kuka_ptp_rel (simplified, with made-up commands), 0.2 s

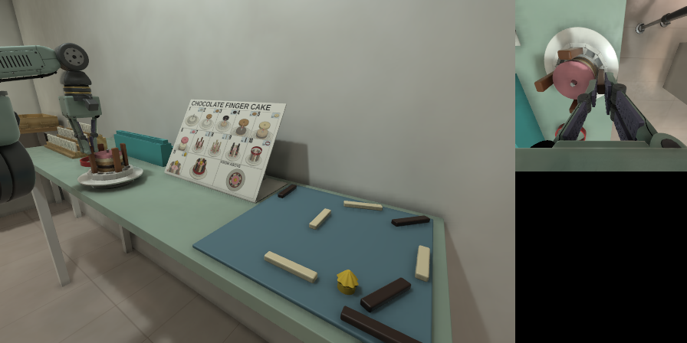R joints -95 106 71 112 68 100 83, 566 247 129, 0 0 -100, -97 24 0, 11. Torso joints 617. Base. Camera 82 -474 295, 89 33 -32, 35 -94 2

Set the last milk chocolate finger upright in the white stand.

PTP_REL {A1 -0.01, A2 -0.36, A3 0.45, A4 0.38, A5 0.46, A6 -0.37, A7 -0.13}
GRIP(8.9)
